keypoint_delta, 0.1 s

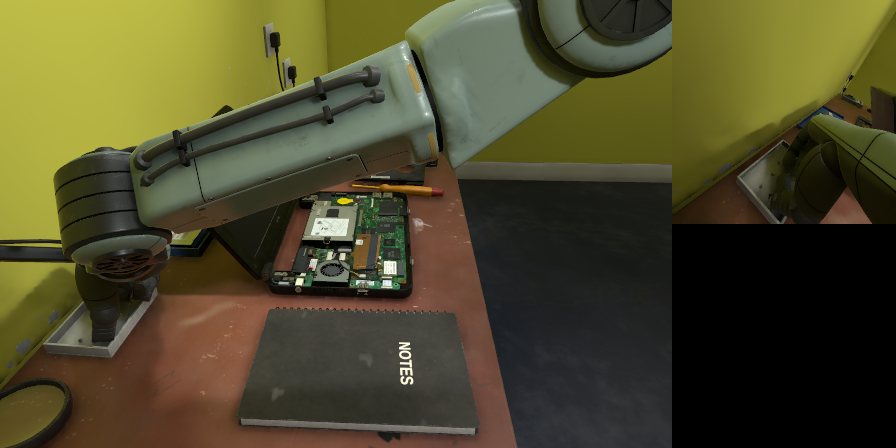R -275 354 429, -29 96 4, -20 -11 97, 5, tips 22 39 128, 24 73 130, 8 52 88, -13 48 79. Camera 359, -2 49 87, 100 4 0

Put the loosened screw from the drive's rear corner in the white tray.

R500498499500501496498500504t500500500i500500500m499500501r500500501
